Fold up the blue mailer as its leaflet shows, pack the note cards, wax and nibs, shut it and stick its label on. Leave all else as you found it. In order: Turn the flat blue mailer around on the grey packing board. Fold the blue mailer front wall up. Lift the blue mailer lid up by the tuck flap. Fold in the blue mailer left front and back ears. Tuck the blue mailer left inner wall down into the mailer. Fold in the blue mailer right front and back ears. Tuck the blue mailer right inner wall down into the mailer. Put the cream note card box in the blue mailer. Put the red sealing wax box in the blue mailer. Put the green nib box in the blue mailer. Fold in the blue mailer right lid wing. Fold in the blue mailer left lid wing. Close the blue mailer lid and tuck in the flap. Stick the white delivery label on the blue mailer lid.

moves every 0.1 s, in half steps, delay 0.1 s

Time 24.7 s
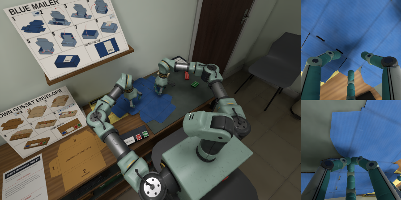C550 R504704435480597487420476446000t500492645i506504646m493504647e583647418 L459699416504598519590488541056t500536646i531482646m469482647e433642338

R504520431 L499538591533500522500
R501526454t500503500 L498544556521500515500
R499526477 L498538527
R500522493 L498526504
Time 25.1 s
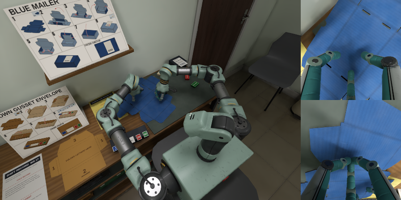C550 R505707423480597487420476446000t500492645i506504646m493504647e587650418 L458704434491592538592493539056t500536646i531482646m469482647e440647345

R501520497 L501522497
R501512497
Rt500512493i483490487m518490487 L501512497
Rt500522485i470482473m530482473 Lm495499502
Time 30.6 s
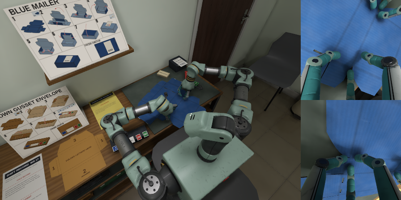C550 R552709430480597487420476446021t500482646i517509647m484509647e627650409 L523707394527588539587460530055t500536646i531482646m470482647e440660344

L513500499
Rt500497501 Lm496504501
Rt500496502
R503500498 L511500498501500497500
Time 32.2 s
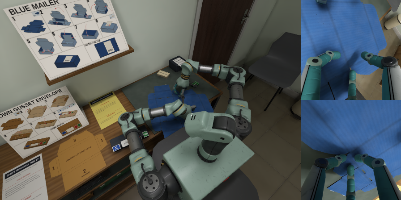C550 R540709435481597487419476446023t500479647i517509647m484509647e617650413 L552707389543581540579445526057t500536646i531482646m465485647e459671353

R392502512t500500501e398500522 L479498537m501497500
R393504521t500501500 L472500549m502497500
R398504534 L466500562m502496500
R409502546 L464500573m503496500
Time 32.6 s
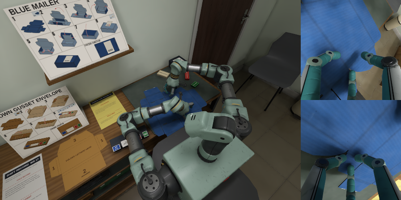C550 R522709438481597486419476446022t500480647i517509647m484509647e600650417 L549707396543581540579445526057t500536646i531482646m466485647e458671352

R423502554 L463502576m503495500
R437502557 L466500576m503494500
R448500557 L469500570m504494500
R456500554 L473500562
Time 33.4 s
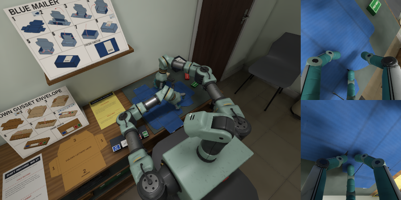C550 R504709454480597486420476446021t500482646i517509647m484509647e571649417 L539706416543581539579445526056t500536646i531482646m470481646e457669353

R498464485 L419428488490500511500m501498500
R497468466t500500499 L386456478485500514500m499503500e440448477
R499474453 L363484476481498515500
R500478452t500501500 L357494477479498516500m499504499
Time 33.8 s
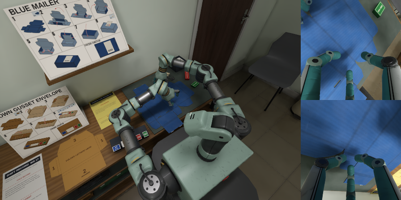C550 R504704451480597487420476446023t500480647i517509647m484509647e573647417 L524697414538586534583452530056t500536646i531482646m470479647e450659351

R500480452 L357494480480498517500
R500480455 L358496479480498517500m499501500
R498484468 L357496477480496517500
L357496477480496517500
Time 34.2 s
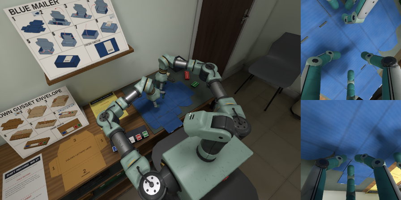C550 R504701443480597487420476446022t500481647i517509647m484509647e578645418 L499697410529593524586464536056t500536646i531482646m469482646e439652344

L357494477480496517500
L357496477480498517500
L363504478480498517500
L377512481482498516500
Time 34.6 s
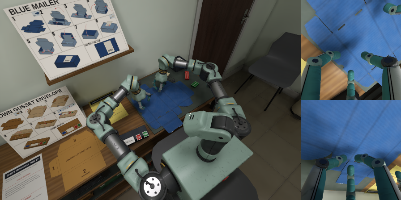C550 R504701442480597487420476446022t500481647i517509647m484509647e579645418 L473696406519597513588478541056t500536646i531482646m468482647e431645337

L418514486
L461506491
L492500495499500503500
hold
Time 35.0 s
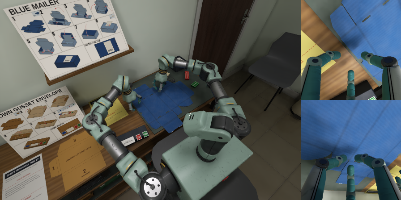C550 R504701442480597487420476446022t500481647i517509647m484509647e579645418 L460699404513599506589485543056t500536646i531482646m468482647e428642334

hold
hold
hold
R500506496t500506500i496498500m504498500 L502508496
R498512494 L503518498
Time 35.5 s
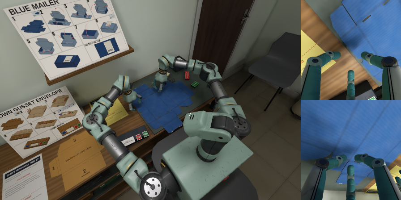C550 R504701442480597487420476446022t500481647i517509647m484509647e579645418 L460699404512599506589486543056t500536646i531482646m468482647e428642334

R497520492t500506500i495498500m504498500 L505526497e504532510
R497520492t500506500i495498500m504497500 L503528498e503528505
R497520492t500506500i496498500m504497500 L502526496e502524503
R499522491t500506500i495497500m505497500 L502530496e503524505
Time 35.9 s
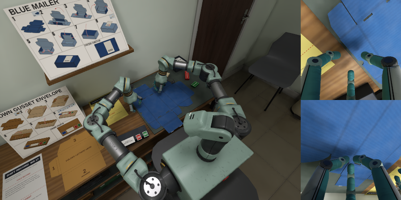C550 R503704442480597487420476446010t500488647i512507647m488507647e579646418 L460702404513599506589486543056t500536646i531482646m468482647e428645334

R498520494t500506500i495497500m505498500 L506526498
R500524496i495497500m505497500 L511530502
R500532496t500503498i497498498m503498498 L513526506
R501530497t500506496i494496496m506496496 L514516507
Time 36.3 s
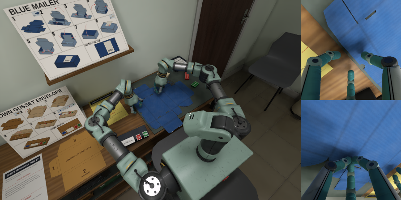C550 R503708441480597487420476446000t500494648i508505648m492505648e579649418 L461708404513599506589486543056t500536646i531482646m468482647e428649335

R501524497t500510495i488492492m513492492 L515504509
R500522496t500520488i474484480m526484480 L515502509
Rt500529479i464477465m536477465
Rt500529477i464477462m536477462 Li500505500
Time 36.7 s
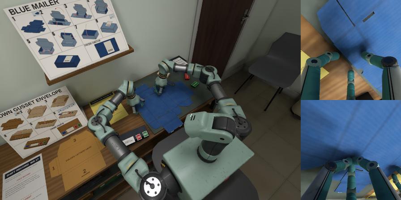C550 R504710441479597487420476446000t500497645i506506647m494506647e579650418 L464710406512599507589486543058t500536646i531477646m468482647e430650337

Ri464477463m536477463 Li500506501
hold
Li500507501
Li500508500
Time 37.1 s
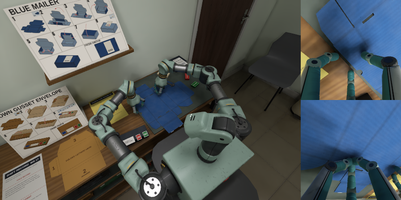C550 R503710441479597487420476446000t500498645i505506646m495505646e579650418 L464710406512599507589487544058t500536646i530476647m468482647e431650337

Li500509500
L504500500501502497500i500509499
L504498500504502488500i500510499
L502498499509502480500i500511499
L502496499512502471500
R500520496499500498500 L502496499514502470500i500512499
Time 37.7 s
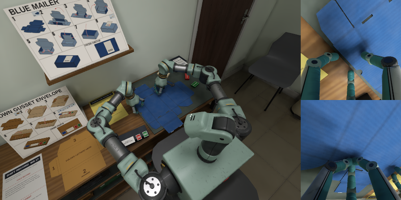C550 R503710441479597487420476446000t500498645i505506646m495505646e579650418 L463710406518598510588480544058t500536646i530476647m468482647e429652335

L502496499514504470500i500513499
L502496499514504470500i500514499
L503496498514504470500
L504496500516502469500i500515499
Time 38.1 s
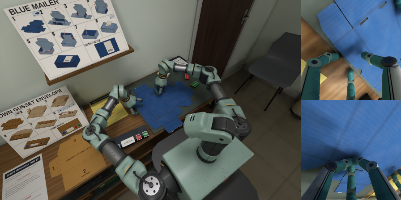C550 R503710441479597487419476446000t500498645i505506646m495505646e579650418 L463709406534592517583462541058t500536646i530476647m468482647e424657329

L504496500516504469500i500516499
L504496500516504469500i500517498
L504496500516504469500i500518498
L506494501516504469500i500518498
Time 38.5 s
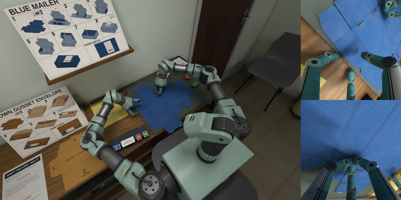C550 R503710441479597487419476446000t500498645i505506646m495505646e579650418 L462709405549583525574445538058t500536646i530476647m468482647e420664323

L507494500516504469500i500519498
L508494502516504469500i500520498
R500520496 L508492502516504469500
L508490502517504468500i500521498
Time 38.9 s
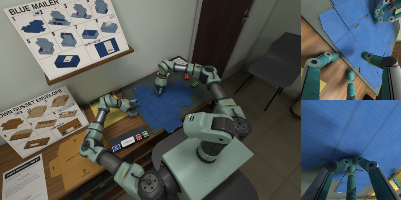C550 R503710441480597487419476446000t500498645i505506646m495505646e579650418 L461708405562572532564430533058t500536646i530476646m468482647e418672317

L510488501518506472500i501522498
L511486502519506474500
L513484501521506477500i500523497
L514482503524504478500i500524497
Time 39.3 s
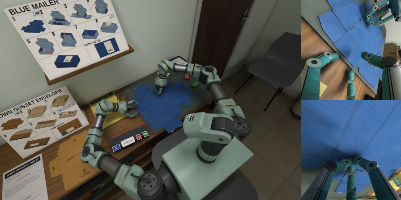C550 R503710441480597487419476446000t500498645i505505646m495505646e579650418 L460708404572558537552419527058t500536646i530475647m468482647e417678313

L517478501535506485500i501528496
L507484496540504496500i500498500
L500486493533504500500i501489502
Li502487503
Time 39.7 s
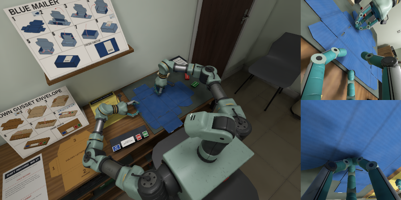C550 R503710441479597487420475446000t500498645i505506646m495505646e579650418 L462704405577545545547412508053t500536646i531495645m468482647e418685309

Li500490501
hold
L501498502500500500500
hold
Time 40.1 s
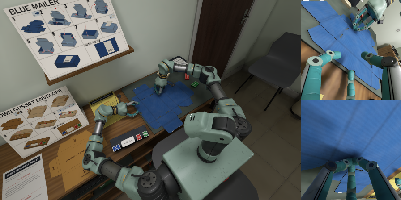C550 R503710441479597487420475446000t500498645i505506646m495505646e579650418 L462704404577543546547412504056t500536646i531483646m468482647e417686307

hold
hold
L501498502
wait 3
R497504495499500498500t500528478i465477464m535477464 L499484498495498508500
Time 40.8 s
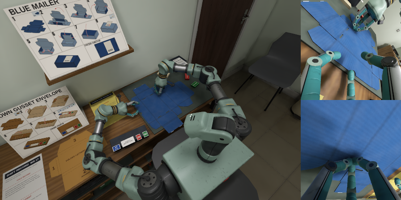C550 R503710441479597487420476446000t500498645i505506646m495505646e579650418 L462704405577543547547412504056t500536646i531482646m468482647e417686308

R496490498t500519486i474482476m526482476 L498472497488498515500
R496474509t500499497i494494493m507494493 L497468495482498523500
R499462529t500486501i509503500m491503500 L497478492477498527500
R502468558t500486502i511505501m489505501 L498486489476496529500
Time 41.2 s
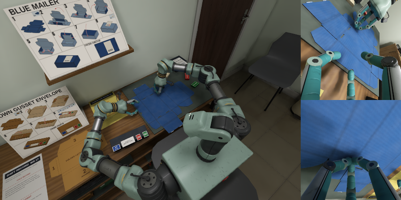C550 R502708443480597486419476446000t500494645i506504645m494504645e578650418 L461701405573553544555417511056t500536646i531482646m468482647e416681308

R502488574t500489502 L496488490476496529500
R504510562 L496492490476496529500
R502522532 L495492492477496531500
R502522506 L496492493477494531500
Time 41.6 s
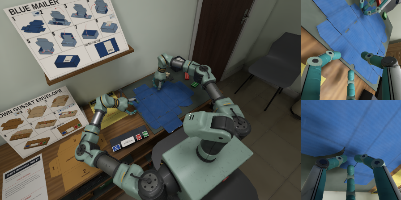C550 R503707454480597486419476446021t500481647i516509647m484509647e570647417 L460700403561571536568430523056t500536646i531482646m468482647e414670312

R501514497 L497490492477494531500
R496506490 L499492491477494531500
R490502488 L496492490477496531500
R485502484 L497494492477494531500
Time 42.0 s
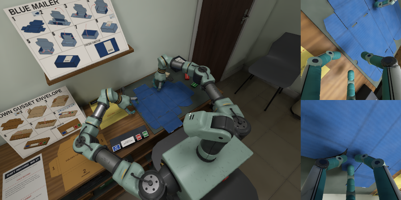C550 R502709454480597487419476446022t500481646i516509647m483509647e569649417 L459699402545585527578448535056t500536646i531482646m468482647e415660317

R479502482 L496492493477494531500
R478502481 L496494493477494531500
R478502481 L496494493478494533500
R486496485 L496506493481494529500
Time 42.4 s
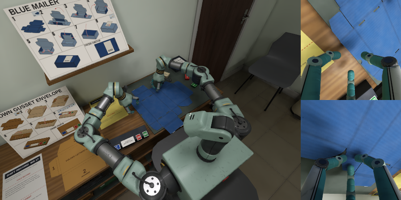C550 R499709452480597487419476446022t500481647i516509647m483509647e567649417 L457698401527595515585469543056t500536646i531482646m468482647e419650324

R494490490 L497514492484494527500
R497478492 L498516494489496516500
R498468485
R501466450500494500500 L501500497
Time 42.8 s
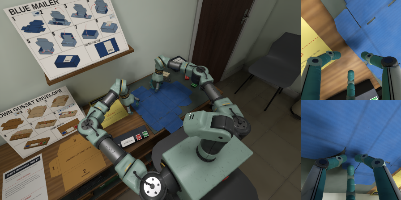C550 R498707451480597486419476446022t500481647i516509647m483509647e566648416 L456701400512599507587486548056t500536646i531482646m468482647e423644329

R506474416500488500500
R508484424
R506492458
R502496489
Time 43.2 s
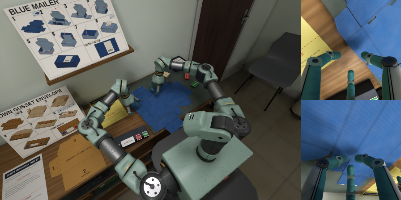C550 R498703440481597486422476442022t500481647i516510647m483509647e573646417 L456701399512599507587486548056t500536646i531482646m468482647e424644329

hold
hold
hold
hold
L501496494
